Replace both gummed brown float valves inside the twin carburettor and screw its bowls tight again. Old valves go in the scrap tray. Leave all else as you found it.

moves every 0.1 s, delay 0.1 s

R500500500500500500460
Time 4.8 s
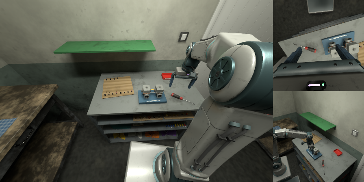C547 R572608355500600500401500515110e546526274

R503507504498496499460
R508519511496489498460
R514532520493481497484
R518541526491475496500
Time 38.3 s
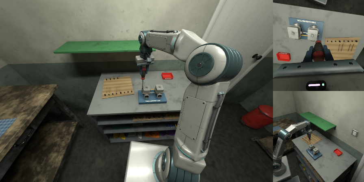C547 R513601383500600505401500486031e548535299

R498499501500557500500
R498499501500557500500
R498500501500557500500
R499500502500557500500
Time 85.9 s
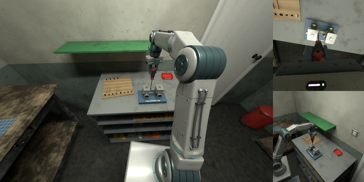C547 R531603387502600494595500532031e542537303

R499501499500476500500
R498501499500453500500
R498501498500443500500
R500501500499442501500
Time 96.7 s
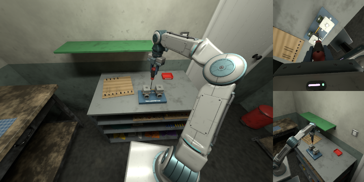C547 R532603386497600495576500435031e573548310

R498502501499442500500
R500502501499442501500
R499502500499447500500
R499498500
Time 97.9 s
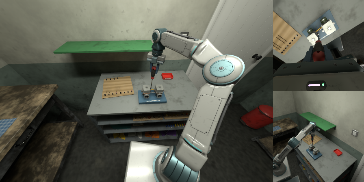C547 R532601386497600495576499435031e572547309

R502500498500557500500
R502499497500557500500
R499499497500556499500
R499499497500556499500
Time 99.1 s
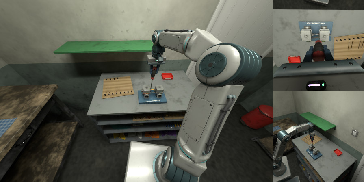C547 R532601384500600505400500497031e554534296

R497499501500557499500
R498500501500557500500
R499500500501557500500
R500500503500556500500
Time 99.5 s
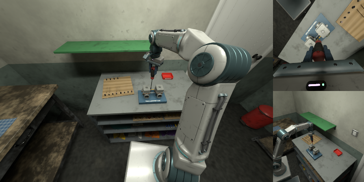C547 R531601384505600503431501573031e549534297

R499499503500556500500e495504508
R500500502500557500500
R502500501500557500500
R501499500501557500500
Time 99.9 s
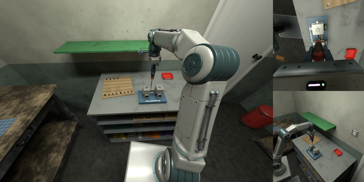C547 R531601385506600499508501600031e546535300

R502500502500557500500
R502499501500557500500
R502500502500553500500
R501502501500533500500
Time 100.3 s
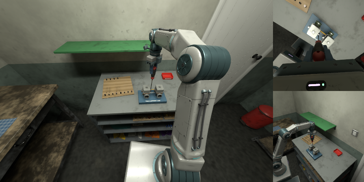C547 R531601386503600495585501553031e542536302

R499504500500512499500
R499504500
R500503500500500500500
R501502501
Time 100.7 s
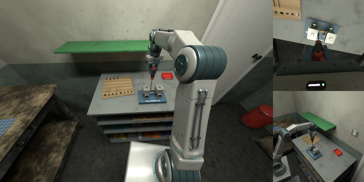C547 R531602386503600494594500535031e542537302

R500501502
R499501503
R498501504
R499501504
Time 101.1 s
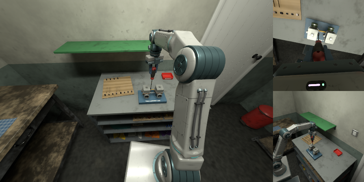C547 R531602387502600493594500535031e542537303

R499501504
R499501504
R498501504
R500502501
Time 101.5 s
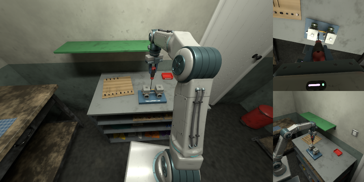C547 R531602388503600492594500535031e541538305

R502503497
R502502496
hold
hold
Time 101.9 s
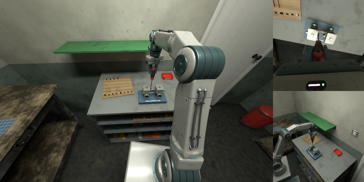C547 R531603387502600495594500535031e542537303

hold
R499501500500476500500
R499501499500451500500e508499499
R498501498500440500500
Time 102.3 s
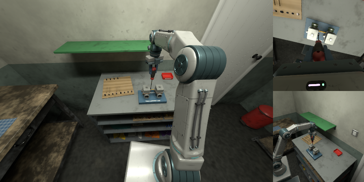C547 R531603387503600495589500546031e542537303

R499501498500439500500
R499501498500440500500
R500501498500440500500
R501501498500440500500
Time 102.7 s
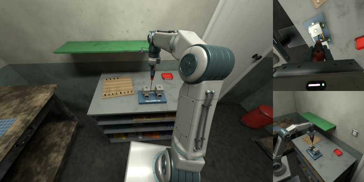C547 R530603386506600499521500598031e545536301

R501501498500440500500e513499495
R501502500499440500500
R502502500499440500500
R502502499500440500500
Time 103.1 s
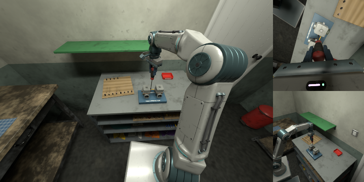C547 R531603385505600503438501578031e550535298

R502502500500440500500
R502502500500440500500
R504502501500440501500e518503502
R504502501500439501500e520505504
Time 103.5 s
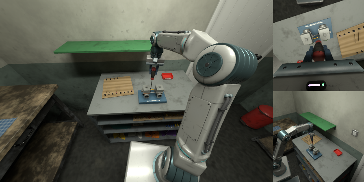C547 R532603384500600505400501490031e556535297

R502502501500439500500e519507507
R502502502500440500500
R501502502500444500500
R501502501500465500500
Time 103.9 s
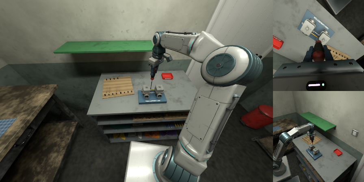C547 R533603385496600503444500417031e564538300

R500502500500487500500
R500502500
hold
R500501501
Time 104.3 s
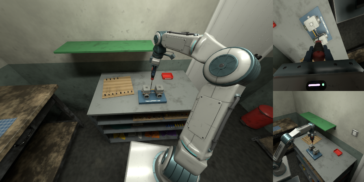C547 R533603385495600502463500407031e565539301

R500497501499505500500
R500493500500509500500
R500492500500507500500
R500493499500505500500
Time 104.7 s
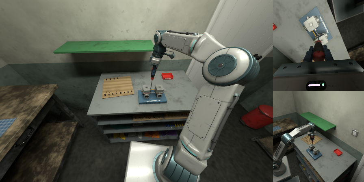C547 R533602385495600502458500409031e564539300

R502495500500511500500
R506495500500521500500
R510497500500535500500
R513499501500546500500
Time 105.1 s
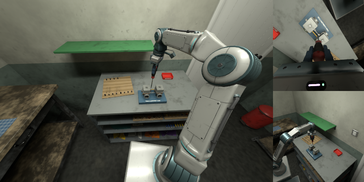C547 R534599385496600503437500422031e562537298

R514501500500551500500
R513502500500549500500e494496494
R510505500500537500500e497498497
R508509500500523500500e499499499
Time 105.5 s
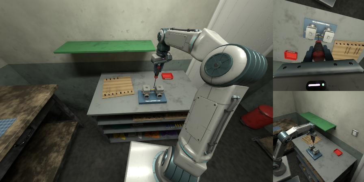C547 R540600385499600505402500482031e559535296

R504507500500511500500
hold
hold
hold
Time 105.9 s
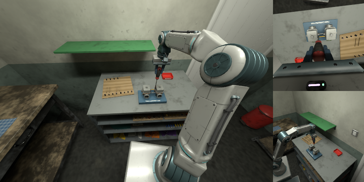C547 R541602385500600505400500497031e559535296

R500501500
R501503500
R501504500
R500503499
R500501498
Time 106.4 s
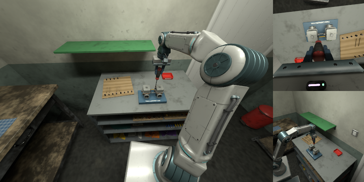C547 R541603385500600505400500496031e559535296

R500501497
R500501496
R500501496
R500501496
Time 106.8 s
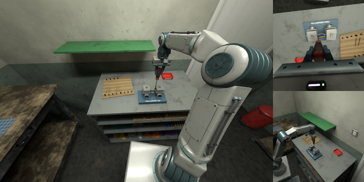C547 R541603384500600506400500496031e558534295

R500501496
R500501495
hold
R500502501
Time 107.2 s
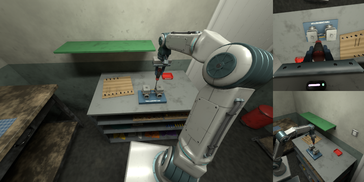C547 R541603383500600508400500496031e558533293

R500503505
hold
R500502502
hold
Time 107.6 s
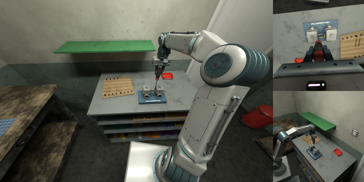C547 R541604385500600505400500496031e559535296

hold
R501501501500476500500
R502501501500452500500
R502501501500442500500
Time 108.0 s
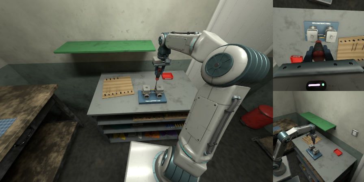C547 R542604385499600505404500474031e559535296

R502501501500441500500e520509507
R502501502500440500500
R503501502500440501500
R501501502500441500500
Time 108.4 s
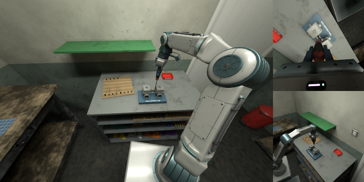C547 R542604385495600502457500410031e567538298

R500501502500441500500e518516515
R500501504499440500500
R501502504499440501500
R499502502500441500500
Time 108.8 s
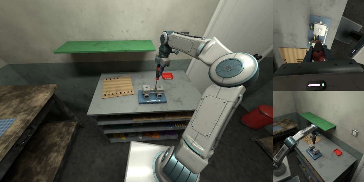C547 R542604387495600497541499409031e574544304

R498502500501441500500e513516513
R498502501500440500500
R499502502499440501500
R499502501499441501500
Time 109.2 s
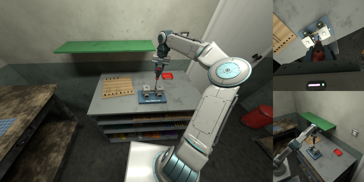C547 R541604387499600494596499473031e579551310

R497501499500445500500
R498497499
R500493501499499500500
R503493501499527501500e497496498
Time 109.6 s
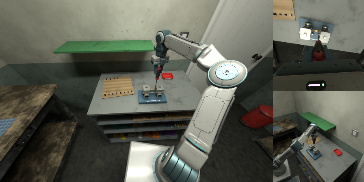C547 R541602387502600494596500527031e580555313

R502497500500546500500e497491493
R502499499501555499500
R502499498501556499500
R503499499500557500500
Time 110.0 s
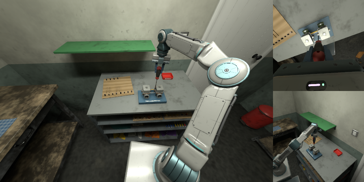C547 R541602387498600494593499464031e579552311

R502500499500557500500
R502500499500556500500e491487487
R501499497500556500500
R501499497500557500500
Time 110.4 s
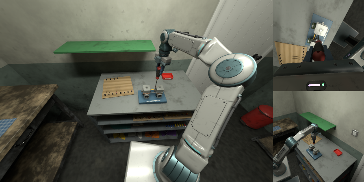C547 R543602386494600498526499404031e574544304

R499499498500557499500
R498499498500557499500
R499500497500556500500e485489488
R499500498500556500500
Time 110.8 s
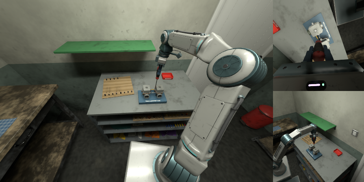C547 R542602386495600502455500411031e568539299

R499499498500557500500
R497499499500557500500
R497499498500557500500
R498500500500556500500
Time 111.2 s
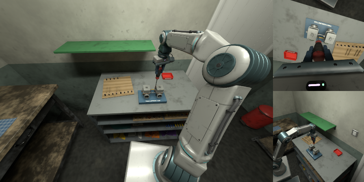C547 R541602385499600505401500484031e559535296

R498500501500556500500e489498501
R498499501500557500500
R498500501500557500500
R498500502500557500500
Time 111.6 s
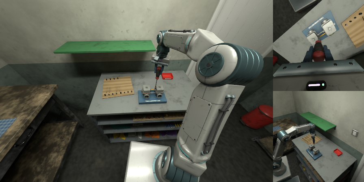C547 R540602385503600504416500554031e555534296

R498500502500557500500
R499499502500557500500
R500499502500557500500e494504508
R500500503500557500500
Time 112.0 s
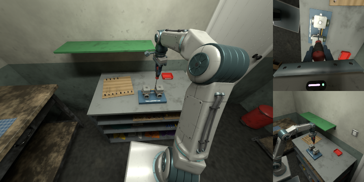C547 R540601386505600500484501599031e550535298

R501500503500556500500
R499499503500556499500
R500500502500557499500
R503500502500557500500
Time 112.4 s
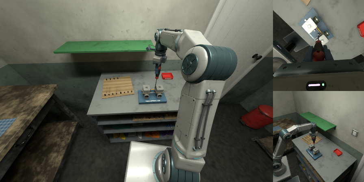C547 R540601387504600495570500571031e546537302

R503500501500553500500
R502501501500534500500
R500503500
R500504500
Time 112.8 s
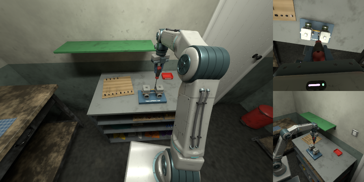C547 R541602388501600494596500528031e545537303

R500503499
R501502499
R501501497
R502501496
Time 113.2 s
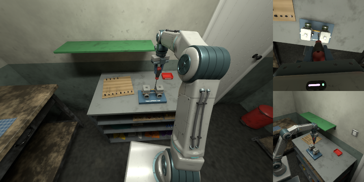C547 R541603387501600495596500528031e545537303

R501501496
R501501497
R501501496
R502501496
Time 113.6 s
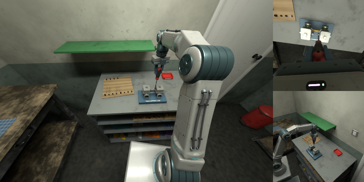C547 R541603386501600496596500528031e545536301

R501501496
R500502500e503502505
R499503504e503505510
R499503504
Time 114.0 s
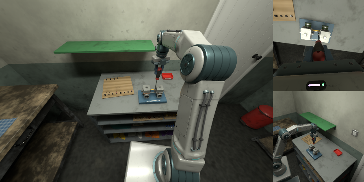C547 R541603386501600496596500528031e545536301

hold
hold
R500501500
R499501500500497500500
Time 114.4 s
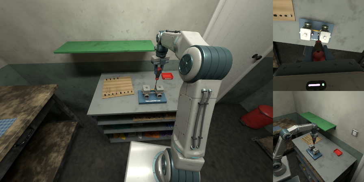C547 R541604387502600494596500528031e546537303

R499501500500477500500
R498501499500455500500
R498501498500444500500
R498501498500442500500
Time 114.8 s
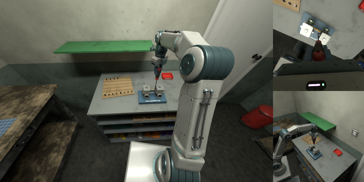C547 R540604387504600495576500565031e546537302

R501501498500442501500
R501501499499442501500e511498495
R500501499499442500500
R501501498500442500500
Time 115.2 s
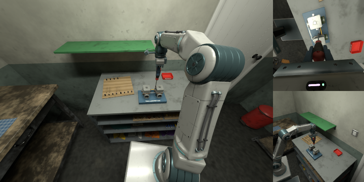C547 R540604386505600499501501600031e549535300

R501501498500442500500
R501501498500442500500
R502501499500442500500e513500495
R502501499500442500500
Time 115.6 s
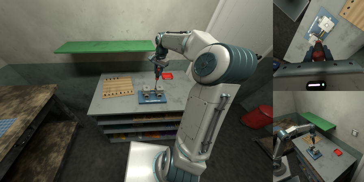C547 R541604385503600504419500558031e554534296

R503501499500442500500
R503501500500443500500
R503501500500443500500
R503501501500442500500e518506504
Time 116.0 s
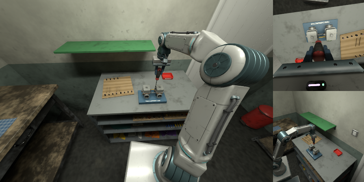C547 R541604385499600505401500488031e558535296

R502502502500442500500
R502502502500442500500
R502502502500443500500e519511510
R501502502500443500500
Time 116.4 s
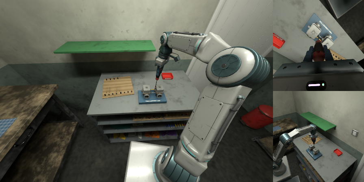C547 R542604385495600502444499417031e565538298

R501502502500442500500
R500502502500442500500
R500502502500442500500e518517515
R501502503499443501500
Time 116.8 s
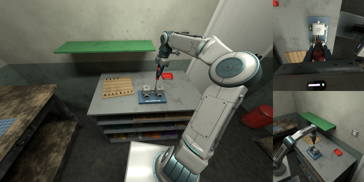C547 R542604386496600498536500407031e574544304

R500502503499443501500
R498502501500442500500
R498502500500442500500
R500502501499443501500e511517513
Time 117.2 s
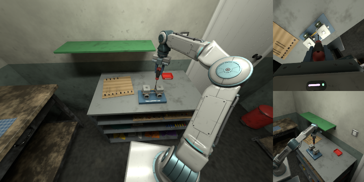C547 R541604387498600495589499455031e578550309

R500502500499443501500
R498501500499447500500
R499498500
R501494500499500500500
